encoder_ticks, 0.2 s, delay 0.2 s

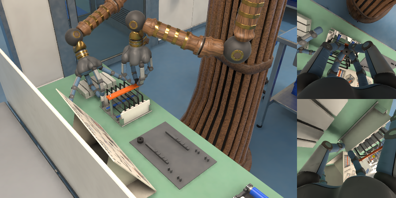R joints 59 34 -92 75 78 -70 -88, 585 -114 66, -11 64 -76, -14 74 65, 20, tips 0 -20 179, 146 0 157, 0 19 179, -146 0 157. L joints 73 2 -113 108 2 -107 34, 427 -38 134, 0 0 -100, -99 12 0, 24, tips 0 22 178, 21 0 179, 0 -21 179, -22 0 179. Torso joints 602. Base. Camera 945 1001 928, -38 -69 -62, -87 49 0
2720,2440,997,2907,2930,1249,1045,20,0,-20,179,146,0,157,0,19,179,-146,0,157,2874,2069,765,3281,2069,826,2431,24,0,22,178,21,0,179,0,-21,179,-22,0,179,602,0,0,2048

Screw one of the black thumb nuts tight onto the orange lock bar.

2719,2440,995,2905,2923,1253,1048,5,0,-20,179,146,0,158,-3,10,175,-146,0,157,2888,2071,750,3284,2072,825,1940,9,0,16,175,13,0,175,0,-14,175,-14,-1,175,602,0,0,2048
